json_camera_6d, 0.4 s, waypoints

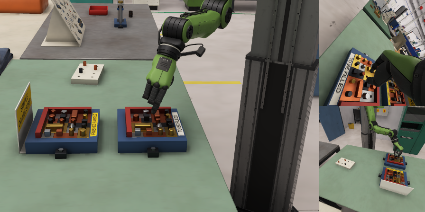R -11 3 1201, -27 86 43, -21 39 -90, 8, tips 16 30 124, 16 63 125, 6 43 74, -10 40 66. Base. Camera 558, 4 -92 -39
{"arm": {"position": [-0.011, 0.003, 1.201], "rotation": [0.940, 0.332, -0.073, -0.207, 0.387, -0.899], "gripper": 0.008, "thumb": [0.016, 0.030, 0.124], "index": [0.016, 0.063, 0.125], "middle": [0.006, 0.043, 0.074], "ring": [-0.010, 0.040, 0.066]}, "base": [0.000, 0.000, 0.000]}

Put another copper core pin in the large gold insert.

{"arm": {"position": [-0.012, 0.002, 1.202], "rotation": [0.940, 0.332, -0.074, -0.207, 0.386, -0.899], "gripper": 0.007, "thumb": [0.015, 0.030, 0.124], "index": [0.016, 0.063, 0.125], "middle": [0.006, 0.043, 0.074], "ring": [-0.010, 0.040, 0.065]}, "base": [0.000, 0.000, -0.130]}
